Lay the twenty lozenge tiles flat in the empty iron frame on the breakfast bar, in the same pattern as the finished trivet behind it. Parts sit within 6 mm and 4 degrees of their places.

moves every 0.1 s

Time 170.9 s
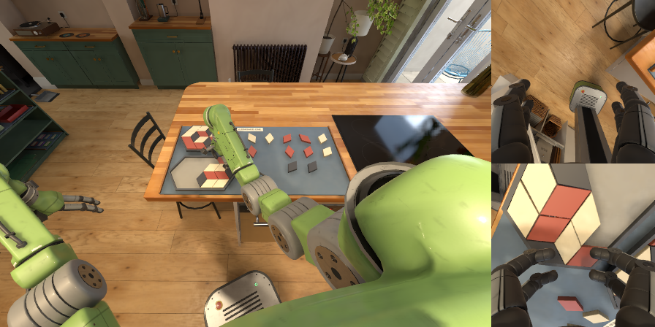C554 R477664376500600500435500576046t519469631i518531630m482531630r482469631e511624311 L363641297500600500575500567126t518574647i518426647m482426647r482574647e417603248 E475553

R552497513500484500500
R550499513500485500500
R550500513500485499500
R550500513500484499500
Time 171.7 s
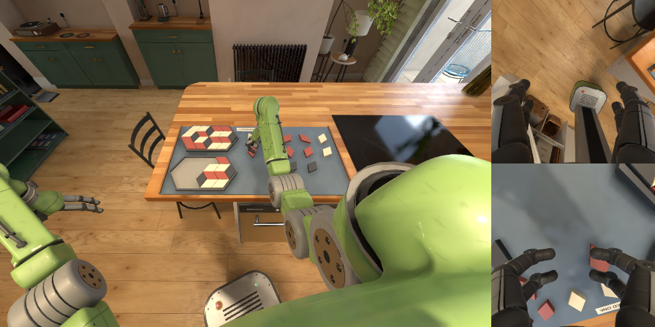C554 R520664389499600500407499538046t519469631i518531630m482531630r482469631e530624315 L363641297500600500575500567126t518574647i518426647m482426647r482574647e417603248 E475553

R549499513500484499500
R550501513500484499500
R549504513501485500500
R549507512501485500500
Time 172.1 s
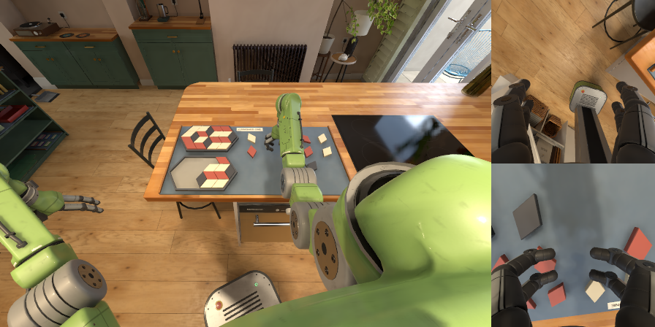C554 R541666395499600500401499515046t519469631i518531630m482531630r482469631e539621319 L363641297500600500575500567126t518574647i518426647m482426647r482574647e417603248 E475553

R547510512501485500500
R537512509501488499500
R523512505501491499500
R511507502
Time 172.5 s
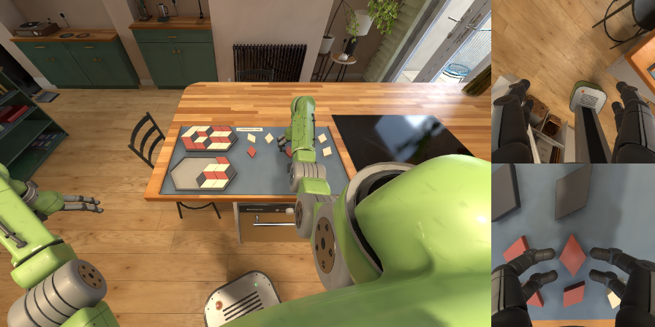C554 R555671399500600500400500498046t519469631i518531630m482531630r482469631e546619322 L363641297500600500575500567126t518574647i518426647m482426647r482574647e417603248 E475553

R504502500500498500500
hold
hold
hold
hold
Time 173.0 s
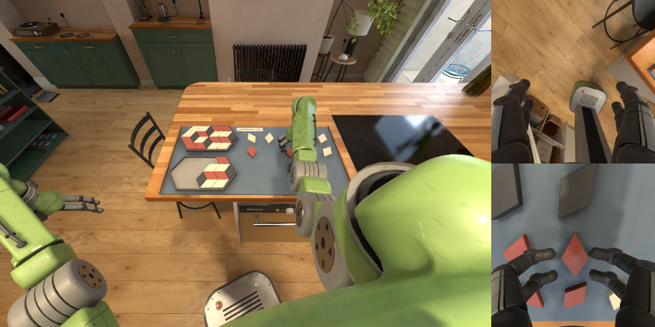C554 R555671399499600500400499497046t519469631i518531630m482531630r482469631e547618323 L363641297500600500575500567126t518574647i518426647m482426647r482574647e417603248 E475553

hold
R499499499
R498499498
hold
hold
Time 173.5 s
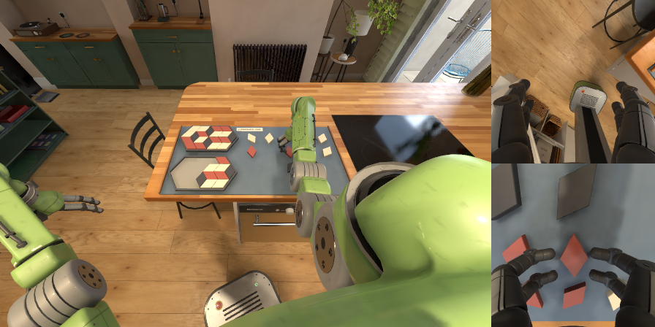C554 R555671399499600500400499497046t519469631i518531630m482531630r482469631e546619323 L363641297500600500575500567126t518574647i518426647m482426647r482574647e417603248 E475553

hold
R500507499t500504500i500495500m500495500r500505500
R499514499
R499511499t500504500m500495500r500505500
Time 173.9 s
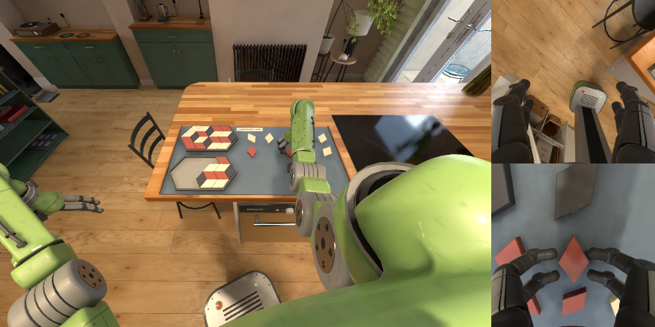C554 R555675399499600499400499497039t519472631i518527630m482527630r482472631e546619323 L363641297500600500575500567126t518574647i518426647m482426647r482574647e417603248 E475553

Rt500505500i500495500m500495500r500505500
Ri500495500m500495500r500505500
Ri500495500m500495500r500505500
Rt500502500i500495500m500495500r500505500
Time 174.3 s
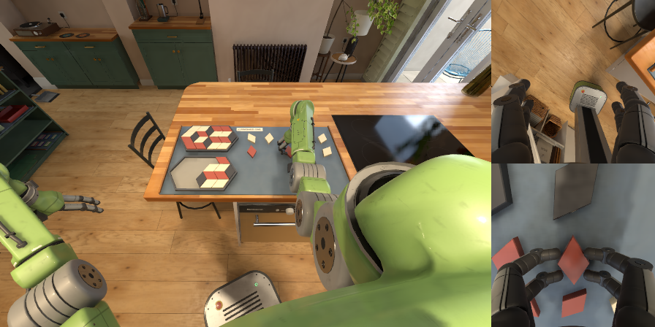C554 R555676399499600500400499497029t519476631i518522630m482522630r482478630e546620322 L363641297500600500575500567126t518574647i518426647m482426647r482574647e417603248 E475553

Rt500503500i500495500m500495500r500505500
Ri500495500m500498500r500502500
Rt500504500i500501500m500501500r500500499
Rt500500499i500498499m500498499r500502499
Rt500502499i500495498m500495498r500506498
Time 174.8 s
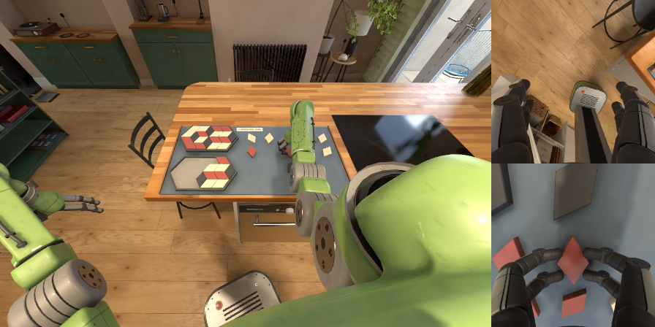C554 R555676399499600500400499497026t519479631i518521631m482521631r482478631e546620323 L363641297500600500575500567126t518574647i518426647m482426647r482574647e417603248 E475553

R500497499t500502498i500492497m500492497r500507498
R500494499r500507497
R500489499t500503498i500493497r500508497
R499485498
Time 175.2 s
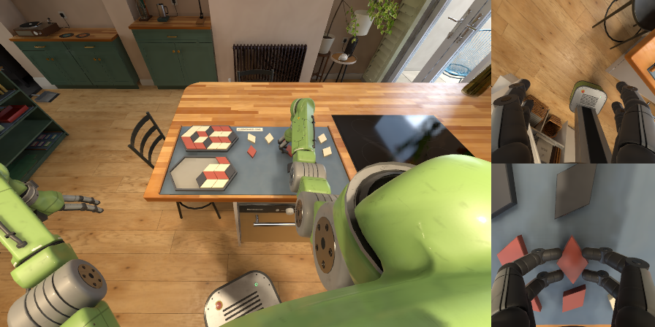C554 R555673399499600500400499497026t519478631i518520631m482520631r482478631e546619323 L363641297500600500575500567126t518574647i518426647m482426647r482574647e417603248 E475553

R489482496500496500500
R477481495500492500500t500504498i500493497m500492497r500510496
R464483493500489499500t500505497i500492496m500491496r500510495
R455487491500486500500i500491496r500511495
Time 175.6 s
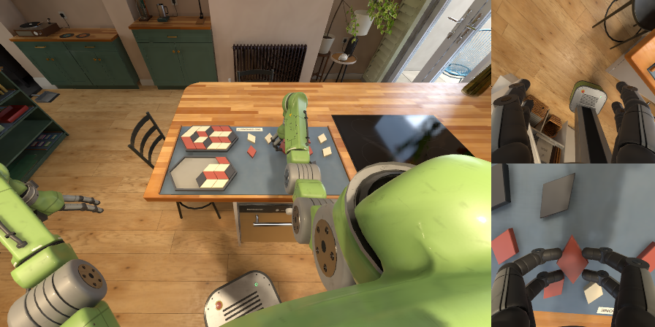C554 R543666397500600500401500484026t519478631i518520631m482520631r482478631e542619322 L363641297500600500575500567126t518574647i518426647m482426647r482574647e417603248 E475553

R450492490500485500500
R450495490500485500500
R451497490500486500500
R451499490500486501500
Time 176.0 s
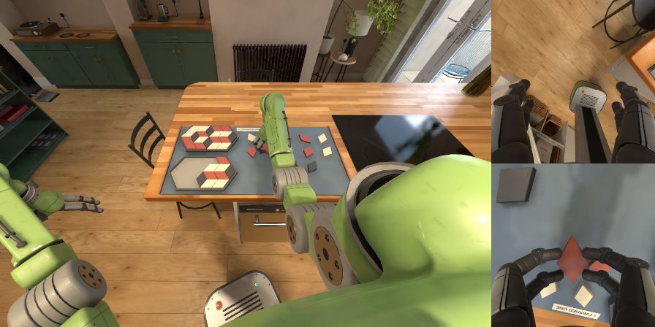C554 R521664393501600500407501463025t519478631i518520631m482520631r482478631e532620319 L363641297500600500575500567126t518574647i518426647m482426647r482574647e417603248 E475553

R451499490500486501500
R451499490499485500500
R452499490500485500500
R452499490500486501500
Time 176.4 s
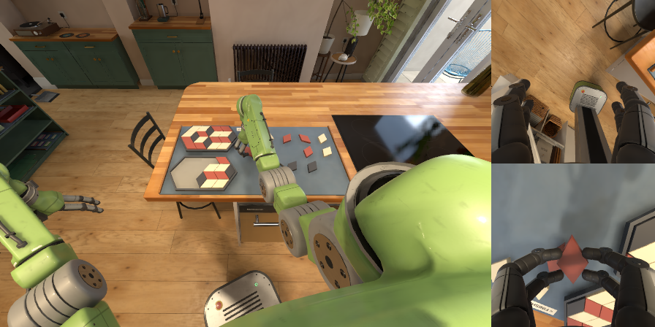C554 R500664389500600500418500443025t519478631i518520631m482520631r482478631e523619317 L363641297500600500575500567126t518574647i518426647m482426647r482574647e417603248 E475553

R451499491500486501500
R451498491500486501500
R451500490500486501500
R452501490500485500500
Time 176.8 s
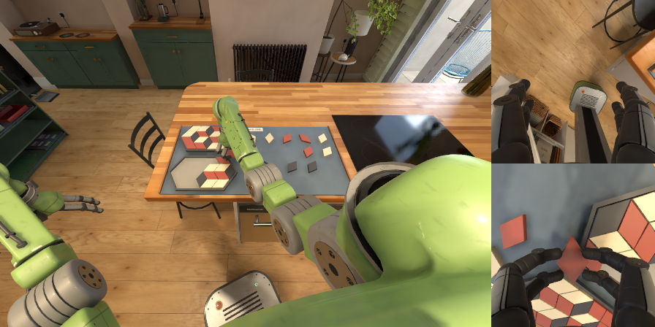C554 R478665385500600499432500427025t519478631i518520631m482520631r482478631e513617317 L363641297500600500575500567126t518574647i518426647m482426647r482574647e417603248 E475553

R452503490500485500500
R454504491501486501500
R465505493501489501500
R478505495500492501500
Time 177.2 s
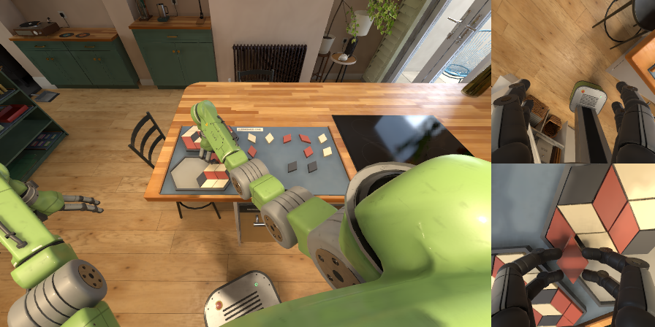C554 R460667382501600500447500415025t519478631i518520631m482520631r482478631e503612318 L363641297500600500575500567126t518574647i518426647m482426647r482574647e418603248 E475553

R490503497500495501500
R498501498
hold
hold
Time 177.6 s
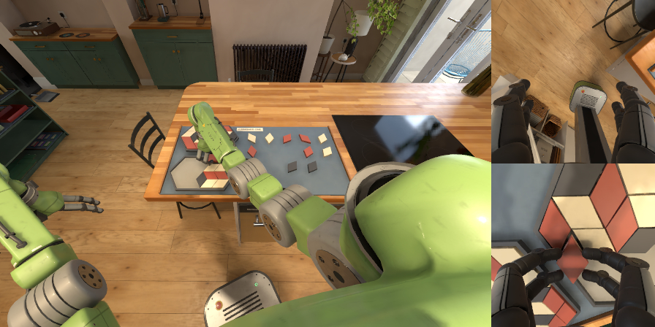C554 R458668382500600500450500414025t519478631i518520631m482520631r482478631e501612318 L363641297500600500575500567126t518574647i518426647m482426647r482574647e417603248 E475553

hold
hold
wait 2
R502498499
R503498499
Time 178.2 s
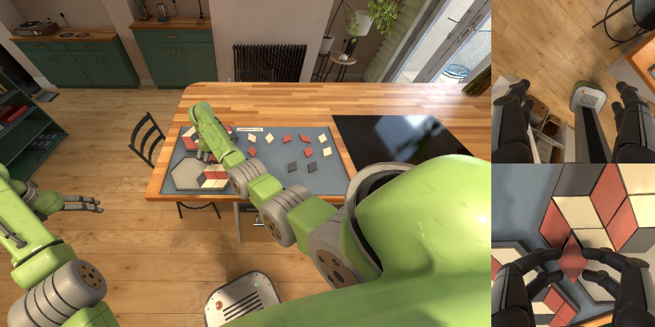C554 R458668382500600500450500414025t519478631i518520631m482520631r482478631e501612318 L363641297500600500575500567126t518574647i518426647m482426647r482574647e418603248 E475553

hold
hold
R501499499
R501500499
R500502499501500500500
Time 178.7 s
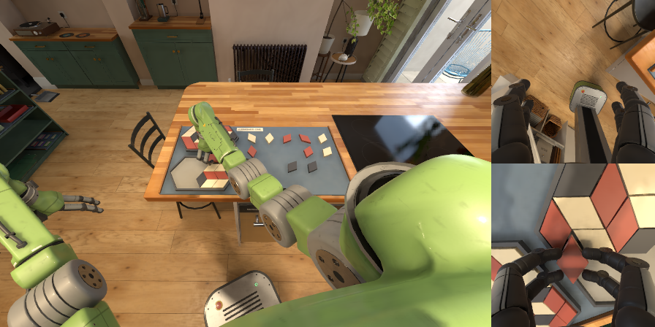C554 R459668382500600500449500414025t519478631i518520631m482520631r482478631e501612318 L363641297500600500575500567126t518574647i518426647m482426647r482574647e418603248 E475553

R499504499
R500505498
R501504498
R503504498
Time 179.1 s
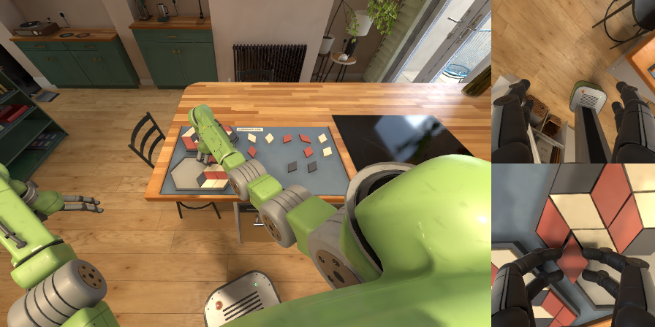C554 R458670382500600501449500414025t519478631i518520631m482520631r482478631e501613317 L363641297500600500575500567126t518574647i518426647m482426647r482574647e418603248 E475553

R504502498
R504502498
R503501498
R502501499
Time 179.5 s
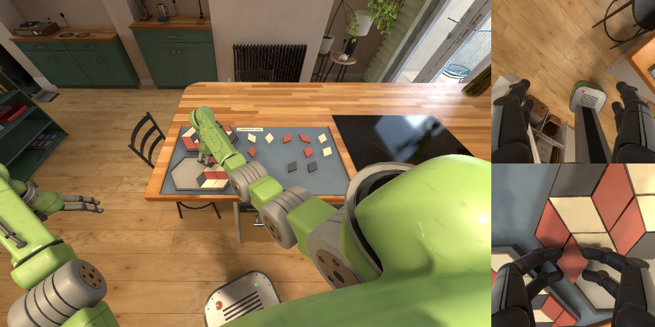C554 R459672381500600501449500414025t519478631i518520631m482520631r482478631e502614317 L363641297500600500575500567126t518574647i518426647m482426647r482574647e417603248 E475553

hold
R501499499
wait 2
Rt500502499i500495498m500495498r500506498
R502498499t500499500i500499500m500499500r500501500
R502497499i500501500m500501500r500499500
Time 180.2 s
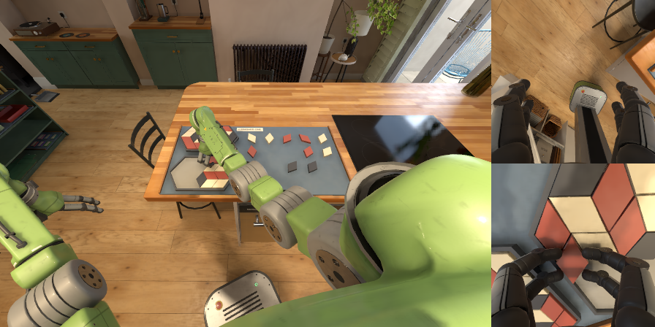C554 R459671382500600501449500414026t519478631i518520631m482520631r482478632e502614317 L363641297500600500575500567126t518574647i518426647m482426647r482574647e418603248 E475553

R501496499t500498500i500502500m500502500r500498500
R501491499t500497500i500503500m500503500r500497500
R503486499500501500500t500493500i500508500m500508500r500493500
R513486500500505500500t500492500i500510500m500509500r500492499
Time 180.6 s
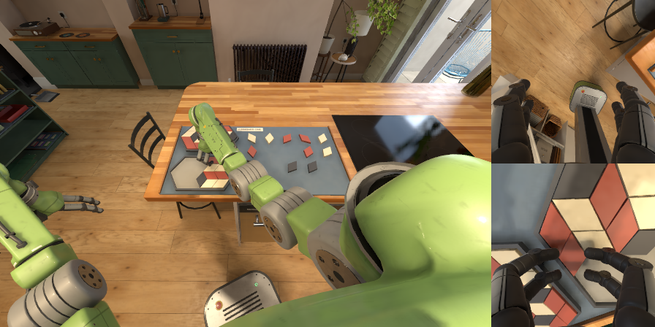C554 R460667382500600501448501414036t519473631i518525631m482525631r482473632e502613317 L363641297500600500575500567126t518574647i518426647m482426647r482574647e418603248 E475553

R525489502500509500500t500494500r500494499
R538492504500513500500m500504499
R548494506500516500500
R552496507499517500500
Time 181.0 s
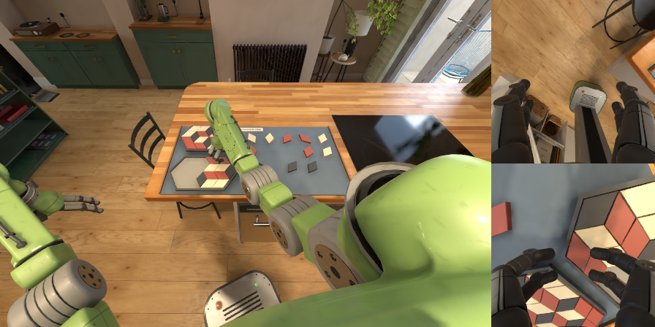C554 R477664384500600501432501427047t519468631i518531631m482531630r482469631e510617316 L363641297500600500575500567126t518574647i518426647m482426647r482574647e417603248 E475553

R552498507499517500500
R551499506500517500500
R551499506500517500500
R551499506499516500500
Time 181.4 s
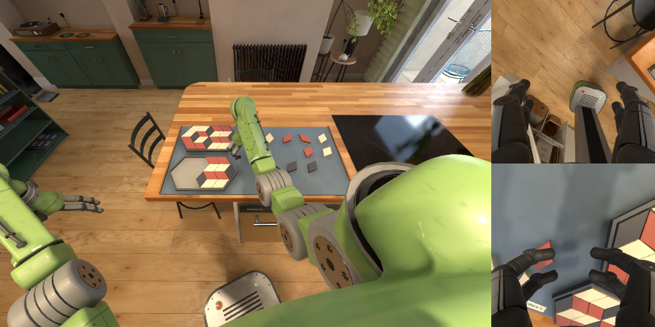C554 R498664387499600501415500447047t519468631i518531631m482531630r482469631e520621315 L363641297500600500575500567126t518574647i518426647m482426647r482574647e417603248 E475553

R552500506499516499500
R551500506500517499500
R551500506500517499500
R551499506500517500500
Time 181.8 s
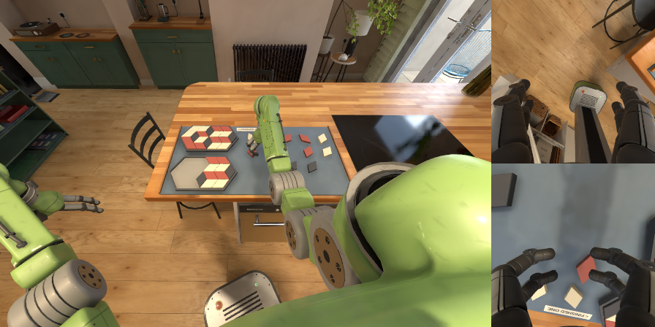C554 R521664390500600500405500470047t519468631i518531631m482531630r482469631e530622316 L363641297500600500575500567126t518574647i518426647m482426647r482574647e417603248 E475553

R551499506500517500500
R551499506500517499500
R550499506500516499500
R550499506500516500500
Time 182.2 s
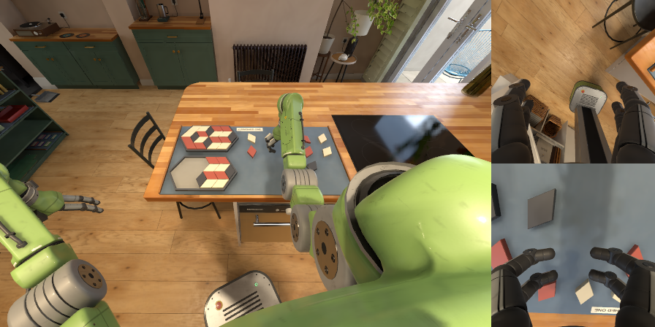C554 R543664393500600500400500495047t519468631i518531631m482531630r482469631e539621318 L363641297500600500575500567126t518574647i518426647m482426647r482574647e417603248 E475553

R550499506500517500500
R550501506500517499500
R551504506500517499500
R550507506500517500500
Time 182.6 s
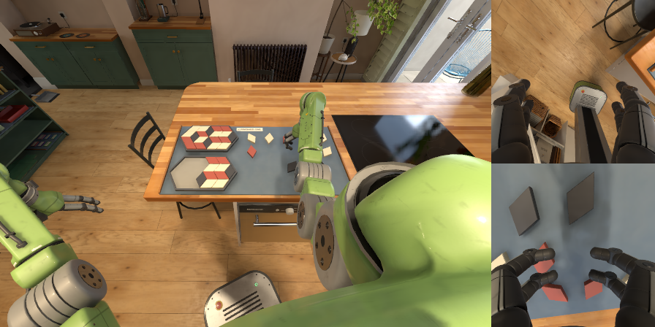C554 R565666397499600499402500521047t519468631i518531631m482531630r482469631e549618322 L363641297500600500575500567126t518574647i518426647m482426647r482574647e417603248 E475553

R548510505501516500500
R537512503501513499500
R524512502500510499500
R511507501
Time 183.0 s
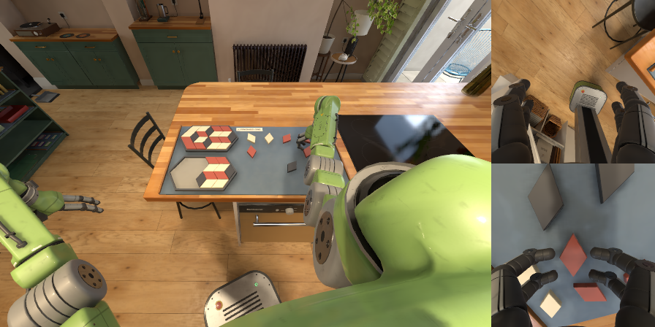C554 R579671399499600499407500538047t519468631i518531631m482531630r482469631e557615325 L363641297500600500575500567126t518574647i518426647m482426647r482574647e417603248 E475553

R503502499501502499500
hold
hold
hold
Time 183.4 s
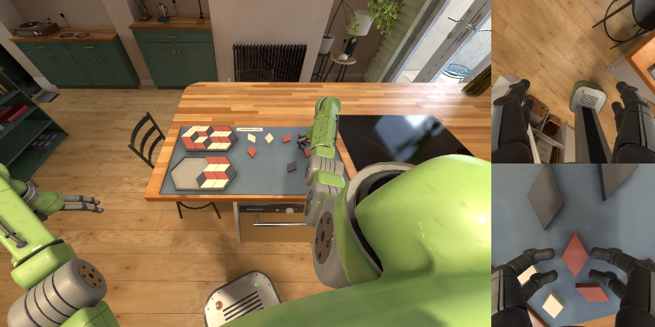C554 R579671399500600500408500539047t519468631i518531631m482531630r482469631e558615325 L363641297500600500575500567126t518574647i518426647m482426647r482574647e417603248 E475553

hold
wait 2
R499498499
R498498498
hold
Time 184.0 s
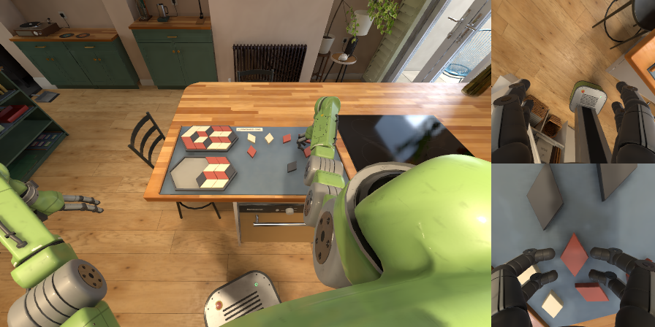C554 R579671398500600500408500539047t519468631i518531631m482531630r482469631e557615324 L363641297500600500575500567126t518574647i518426647m482426647r482574647e417603248 E475553

hold
hold
R500507499t500504500i500495500m500495500r500505500
R499515500
R499512499i500495500r500505500
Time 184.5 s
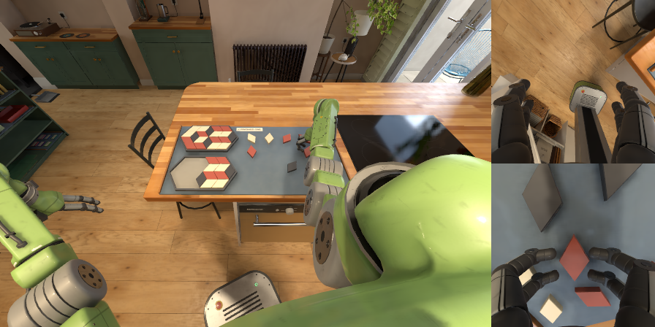C554 R579675399500600500408500539041t519471631i518528631m482528630r482472631e557616325 L363641297500600500575500567126t518574647i518426647m482426647r482574647e417603248 E475553

Rt500505500i500495500m500495500r500505500
Ri500495500m500495500r500505500
Ri500495500m500495500r500505500
Rt500502500i500495500m500495500r500505500
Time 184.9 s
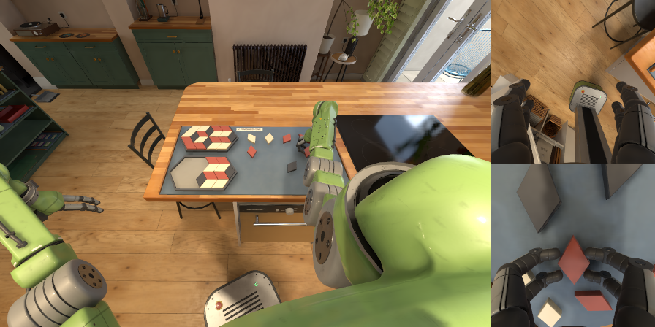C554 R579676399500600500408500539031t519476631i518523631m482522630r482477631e557616324 L363641297500600500575500567126t518574647i518426647m482426647r482574647e417603248 E475553

Rt500503500i500495500m500495500r500505500
Rt500503500i500495500m500495500r500505500
Rt500504500i500500499m500501500r500500499
Rt500499500i500498499m500499499r500502499
Rt500501498i500495497m500495497r500506497
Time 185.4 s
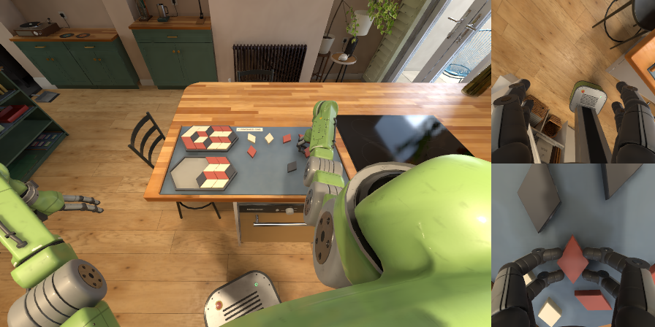C554 R579676399500600500408500539026t519479631i518521631m482521631r482479631e557616324 L363641297500600500575500567126t518574647i518426647m482426647r482574647e417603248 E475553

R500497499t500503497i500491496m500491496r500508496
R500494499t500504498i500490496m500491496r500510496
R499489499
R497485498m500491496
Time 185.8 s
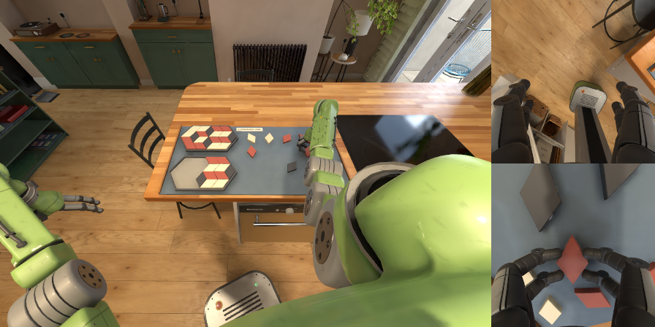C554 R578674399500600500408500539026t519478630i518520631m482520631r482478631e557616324 L363641297500600500575500567126t518574647i518426647m482426647r482574647e417603248 E475553

R489481495500496500500
R477479491500492500500t499505498m500491496r500511495
R464483486500489500500
R454488482500486500500
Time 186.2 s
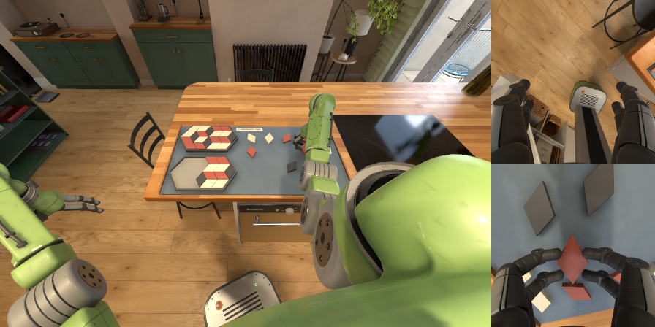C554 R569666396500600500404500529026t518478631i518520631m482520631r482478631e552619321 L363641297500600500575500567126t518574647i518426647m482426647r482574647e417603248 E475553

R450492481499485501500
R450494481499486501500
R450497482499486500500
R450499482499485500500
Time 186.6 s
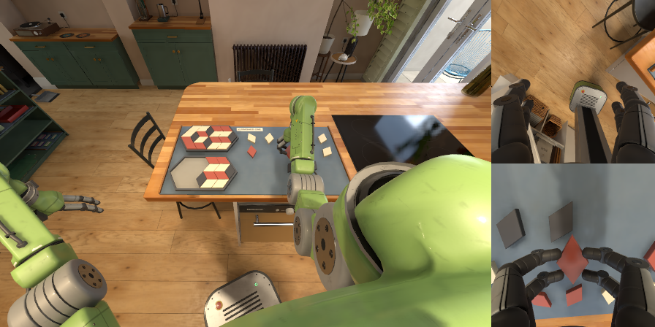C554 R548664388500600500400500508027t518477631i518520631m482520631r482478631e543624314 L363641297500600500575500567126t518574647i518426647m482426647r482574647e417603248 E475553

R450499481500485501500
R450500481500485501500
R451499482499486500500
R451499482499486500500
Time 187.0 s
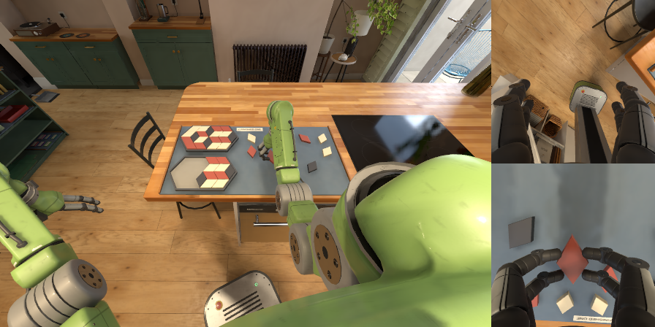C554 R526664381500600500401500486027t518477631i518520631m482520631r482478631e534626308 L363641297500600500575500567126t518574647i518426647m482426647r482574647e417603248 E475553

R451499481500486501500
R451500481500486501500
R451499482500485500500
R451499482500485500500
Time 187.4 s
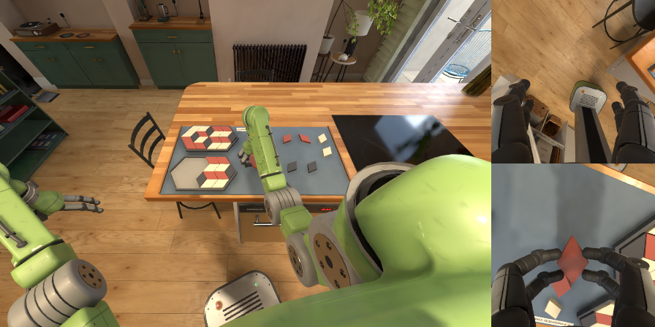C554 R505664373501600500407501464027t518477631i518520631m482520631r482478631e526627303 L363641297500600500575500567126t518574647i518426647m482426647r482574647e417603248 E475553

R452499482499486501500
R452499482499486501500
R452499482500486501500
R452499482500486501500
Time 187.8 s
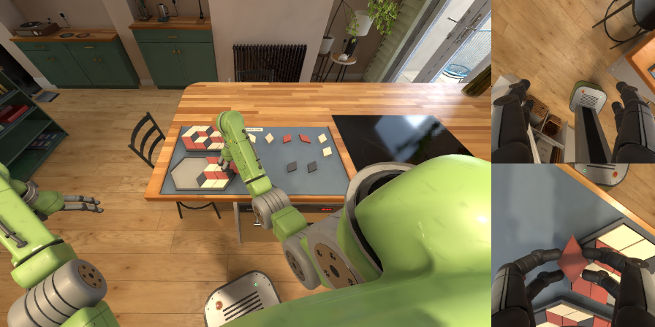C554 R483664365500600500416500445027t518477631i518520631m482520631r482478631e517627301 L363641297500600500575500567126t518574647i518426647m482426647r482574647e417603248 E475553

R452499482500486501500
R452499482500485501500
R452500482500485500500
R452501482500486501500
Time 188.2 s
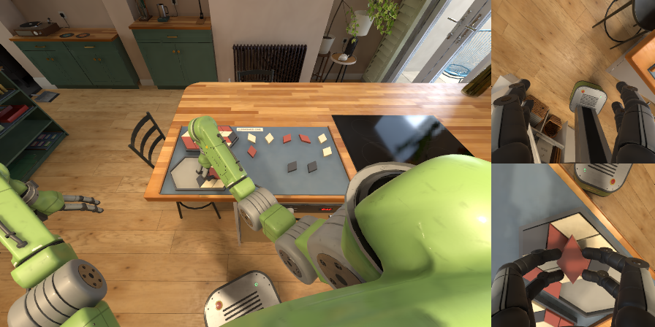C554 R462664358501600500431500428027t518477631i518520631m482520631r482478631e507625300 L363641297500600500575500567126t518574647i518426647m482426647r482574647e417603248 E475553

R452503482500486501500
R455504483500486501500
R466505487500489501500t501506497i499490496r499511495
R478505491500492501500
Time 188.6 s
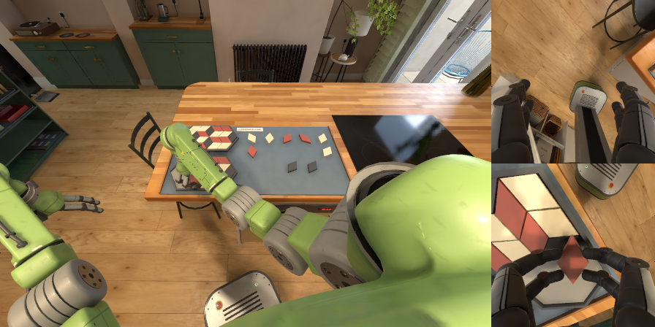C554 R443666351501600499446500416027t518478631i518520631m482520631r482478631e497622300 L363641297500600500575500567126t518574647i518426647m482426647r482574647e418603248 E475553

R490503495501495501500
R498500498
R502500499500500501500
hold
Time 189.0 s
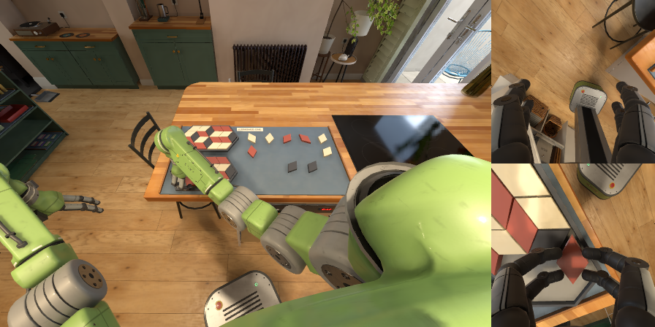C554 R439668350500600500450500414026t519478631i518520631m482520631r482478631e496622299 L363641297500600500575500567126t518574647i518426647m482426647r482574647e418603248 E475553

Re500488501
hold
hold
hold
